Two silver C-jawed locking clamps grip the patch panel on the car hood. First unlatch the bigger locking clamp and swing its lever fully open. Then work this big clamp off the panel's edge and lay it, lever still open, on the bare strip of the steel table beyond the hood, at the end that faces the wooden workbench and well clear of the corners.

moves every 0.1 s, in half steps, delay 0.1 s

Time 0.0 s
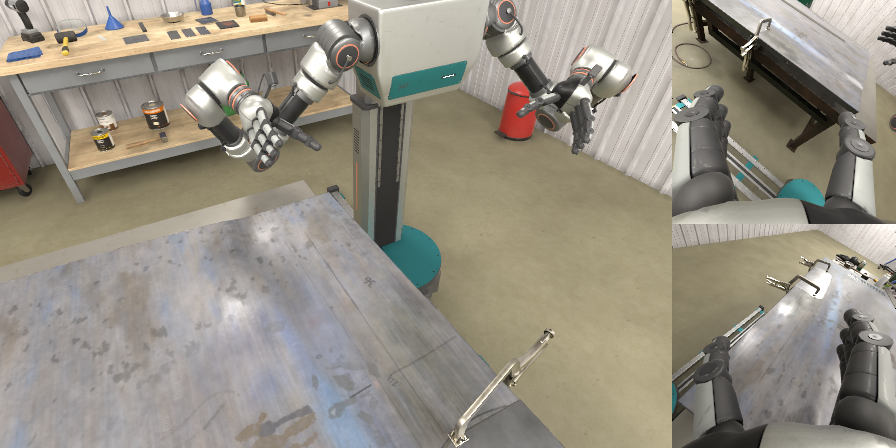C539 R473600434569538438450463422126t500425645i523574647m500574647r477574647e435647516 L621611467440537429420470552127t500576645i523426647m500426647r477426647e676647564

hold
R500494500 L500494500
R500482500e500482500 L500482500e500482500
R500470500e503468503 L500470500e499468502
R500468500e503466503 L500468500e497466503
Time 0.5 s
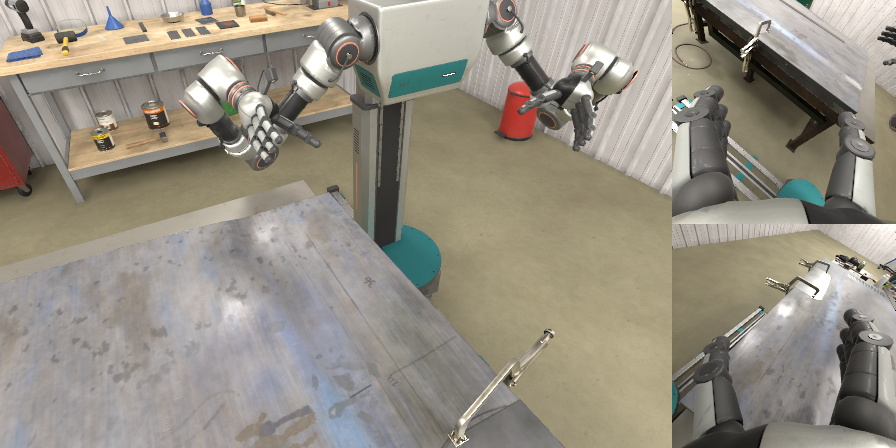C539 R473597434569538438450463422126t500425645i523574647m500574647r477574647e434645516 L621608467440537429420470552127t500576645i523426647m500426647r477426647e676645564

R500480500e502478501 L500480500e499478502
hold
R500500500
L500500500
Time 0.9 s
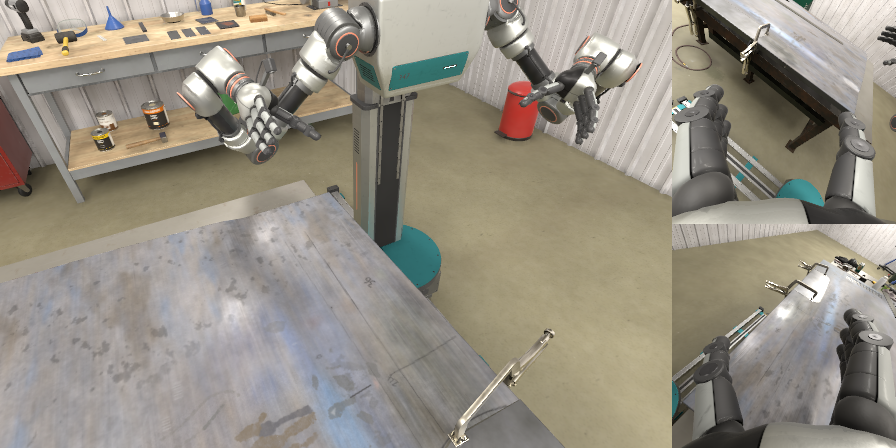C539 R473594434569538438450463422126t500425645i523574647m500574647r477574647e435640516 L621604467440537429420470552127t500576645i523426647m500426647r477426647e676640564

hold
hold
Li500499500r500499500
Li500492496r500492496
Li500484492r500484492
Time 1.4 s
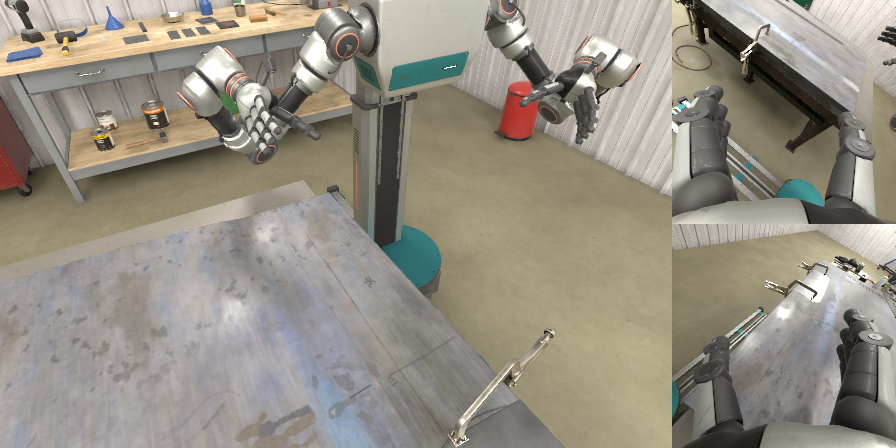C539 R473594434569538438450463422126t500425645i523574647m500574647r477574647e435640516 L621604467440537429420470552127t500576645i523425646m500426647r477425646e676640564

Li500481489r500481489
Li500485491r500485491
Li500487491r500487491
Li500490493r500490493
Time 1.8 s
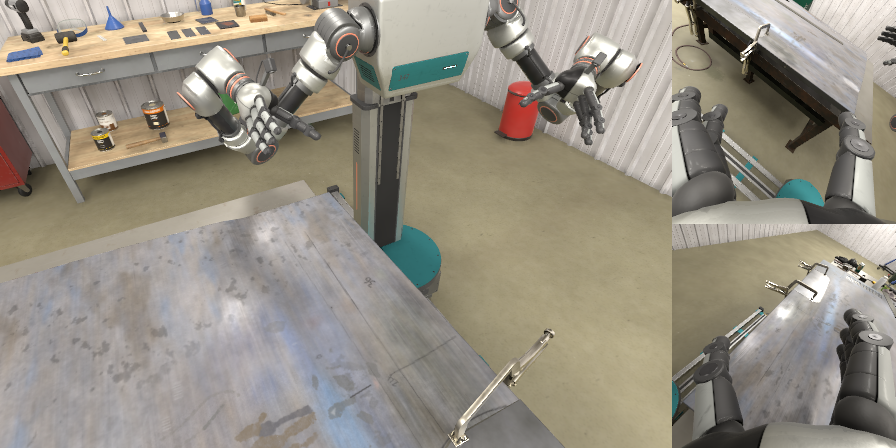C539 R473594434569538438450463422126t500425645i523574647m500574647r477574647e435640516 L621604467440537429420470552127t500576645i523404634m500426647r477404634e676640564

hold
hold
Li500498498r500498498 B501500498
B505500491
B511500480
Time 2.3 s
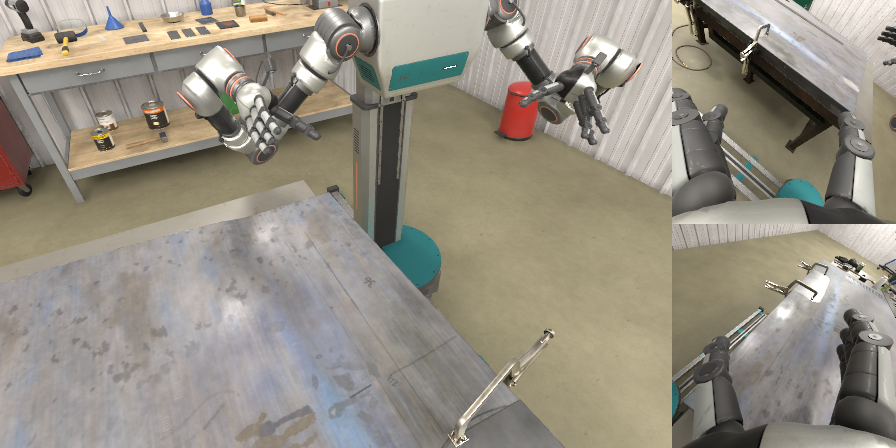C539 R473594434568538438450463422126t500425645i523574647m500574647r477574647e435640516 L621604467440537429420470552127t500576645i523399631m500426647r477399631e676640564

B517500469
B523501459
B529502449
B534503441
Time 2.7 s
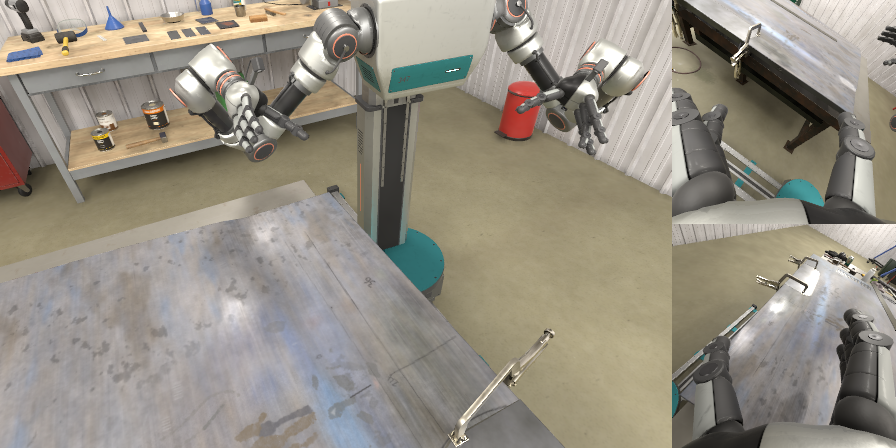C539 R464594435563538432443463427126t500425645i523574647m500574647r477574647e433640521 L614604455434537435425470559127t500576645i523399631m500426647r477399631e678640547

B537505434
B540507429
B543510425
B544513423
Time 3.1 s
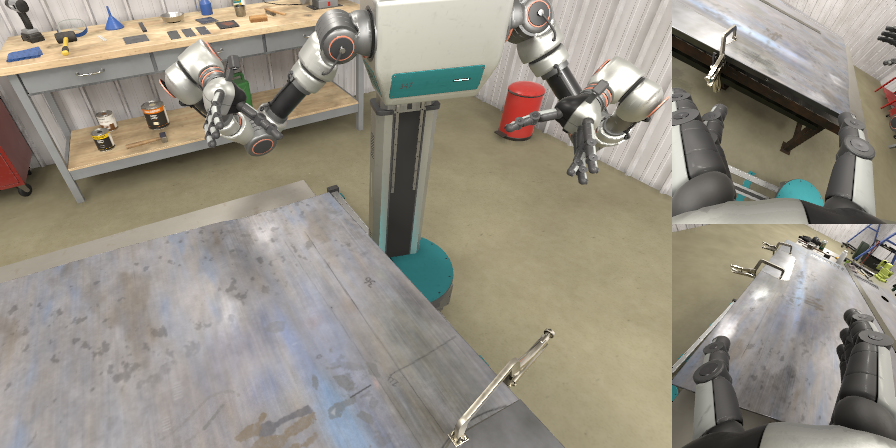C539 R446594440548538421430463439126t500425645i523574647m500574647r477574647e433641530 L598604430422537449438470572127t500576645i523399631m500426647r477399631e678640508

B543516422
B540518424
B538519426
B535520430
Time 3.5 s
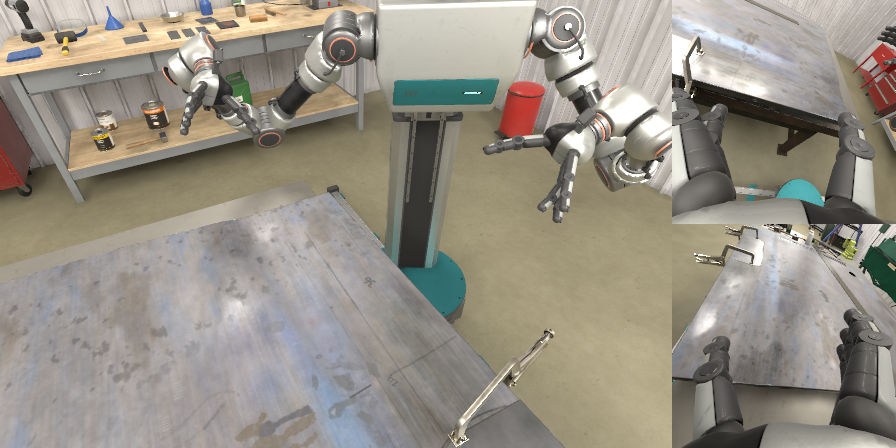C539 R432594451528538412417463458126t500425645i523574647m500574647r477574647e440641542 L576605406413537469457470585127t500576645i523399631m500426647r477399631e673640463

B530520436
B525519443
B521517452
B516514461
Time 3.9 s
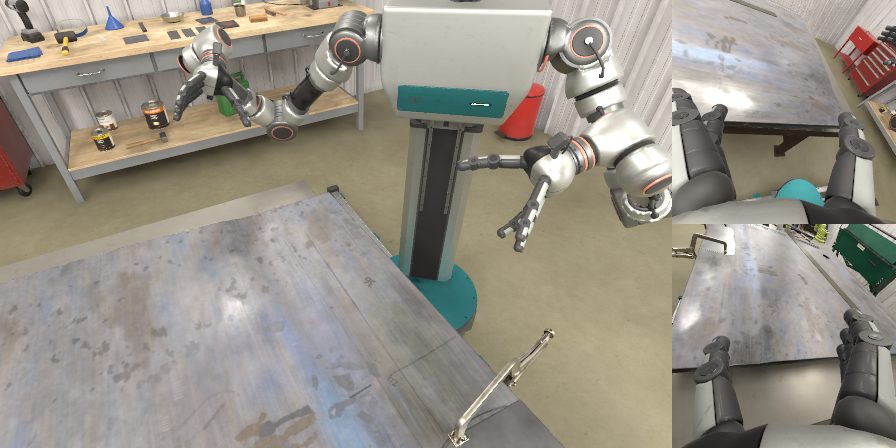C539 R425594465510538408411463475126t500425645i523574647m500574647r477574647e451641552 L558605392408537487474470592127t500576645i523399631m500426647r477399631e664640429

B511510471
R499500502 B507506482
hold
hold
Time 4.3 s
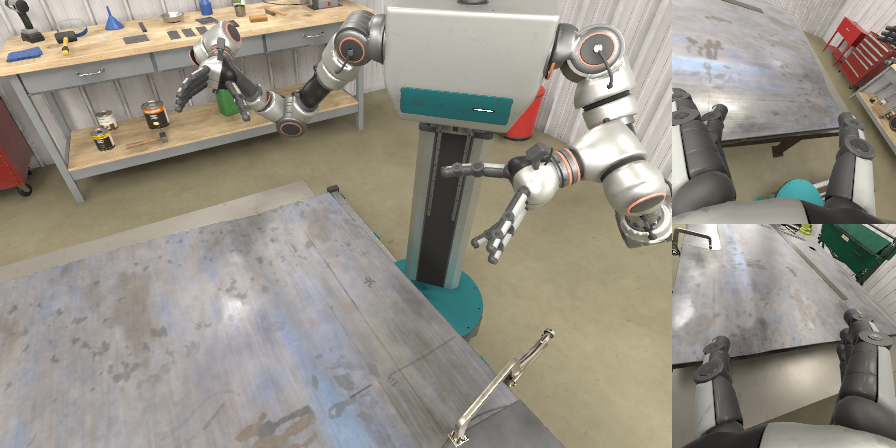C539 R424594473501538408409463483126t500425645i523574647m500574647r477574647e458640557 L549604387407537495483470594127t500576645i523399631m500426647r477399631e658640414

hold
hold
hold
hold
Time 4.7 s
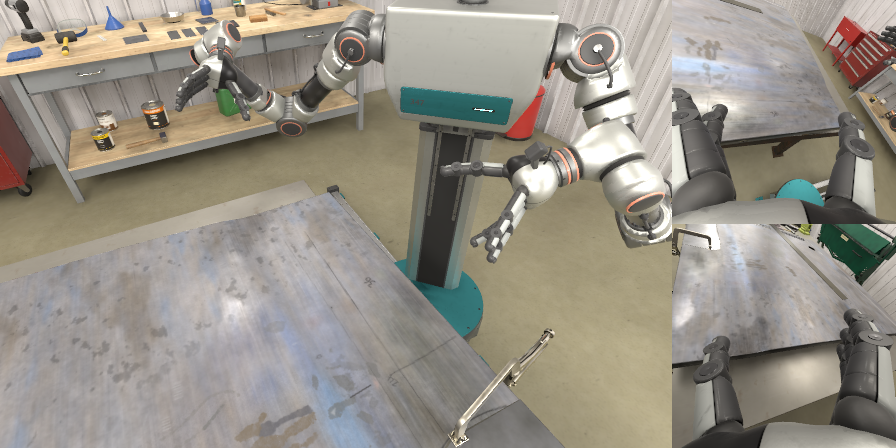C539 R424594473501538408409463483126t500425645i523574647m500574647r477574647e458640557 L549604388407537495483470594127t500576645i523399631m500426647r477399631e658640414

L504504498500498500500
L511510493500494497500e517494501
L517522486501490493500e536486501
L528532479501486490500e551480504
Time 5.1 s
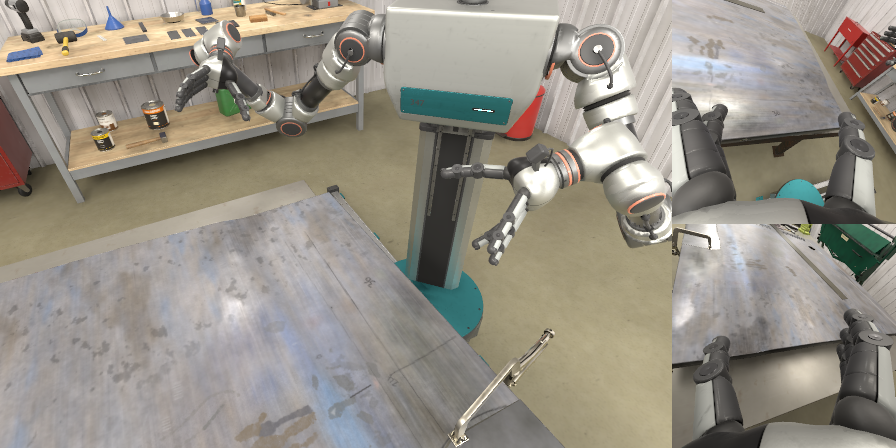C539 R424594473501538408409463483126t500425645i523574647m500574647r477574647e458640557 L550605387408538493481470593127t500576645i523399631m500426647r477399631e659640414

L540542474499482489500e570472510
L553548471500478487500e583460513
L563554469499476486500e594450516
L571558471496474483500e598438520
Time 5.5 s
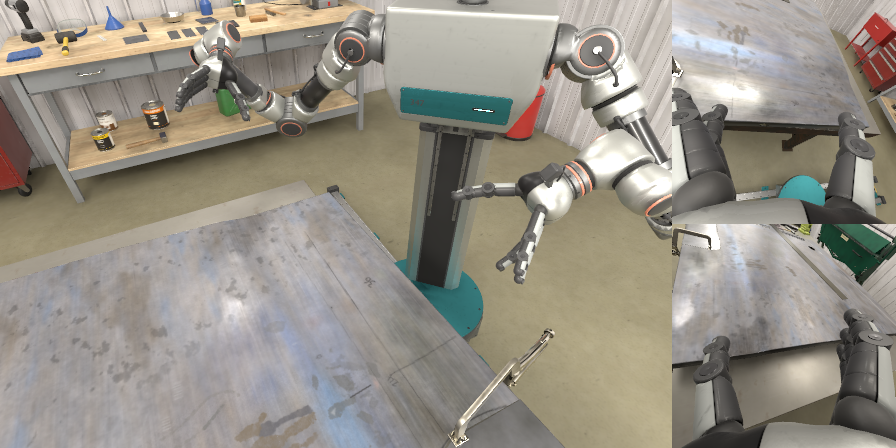C539 R424594473502538407409463483126t500425645i523574647m500574647r477574647e458641557 L560616380414547479464472589127t500576645i523399631m500426647r477399631e679631417

L579556475497474482500e598424523
L585552477494476482500e594410525
L588548483494480482500e589402525
L589544491494484482500e577396526
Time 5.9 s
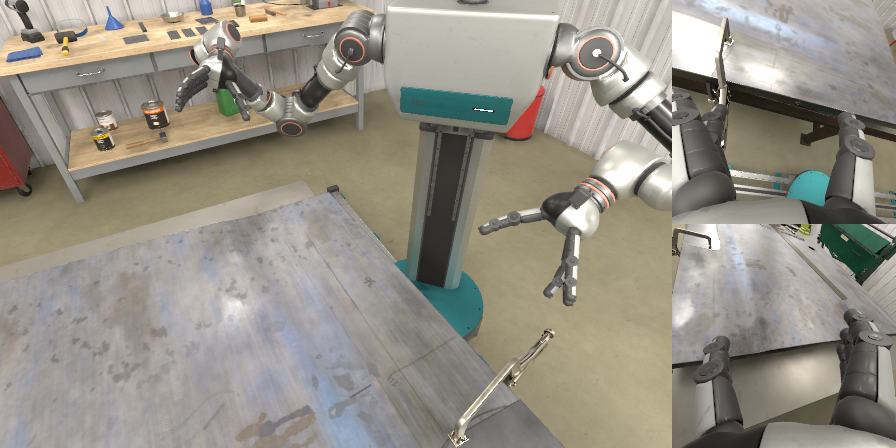C539 R424594473502538407409463483126t500425645i523574647m500574647r477574647e458640557 L576627375425555464446481582127t500576645i523399631m500426647r477399631e695618421

L585536496493486484500e567390525
L580530502494488485500e553392524
L573524507496492486500e542396522
L565518510498494487500e529404519
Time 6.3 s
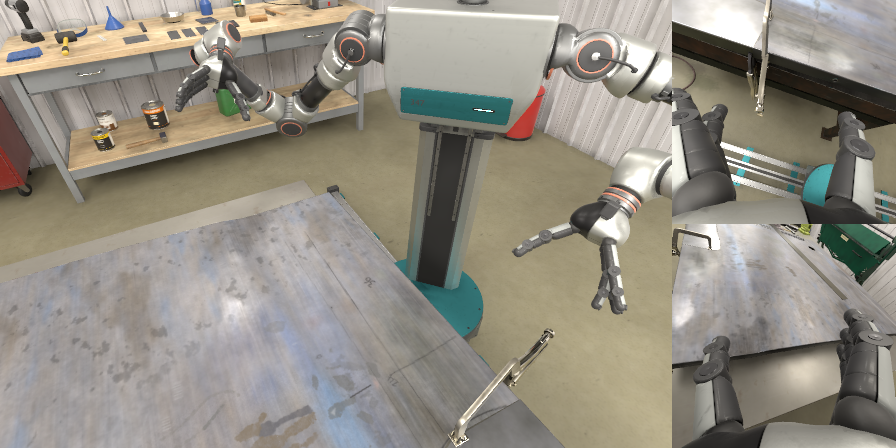C539 R424594473501538407409463483126t500425645i523574647m500574647r477574647e458640557 L595635374437562453436491576127t500576645i523399631m500426647r477399631e710594427

L556514511498496487500
L545510509498498490500
L533506510501500493500
L523504507501500496500
